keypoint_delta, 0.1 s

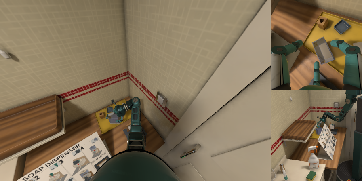R -189 690 378, -63 78 -1, 67 55 51, 90, tips 0 -53 152, 46 27 153, -46 27 152. Base. Camera 818, 0 71 70, 100 0 0

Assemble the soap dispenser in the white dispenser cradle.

R500526500497498498504502503t500500500i500500500m500500500 B500500500
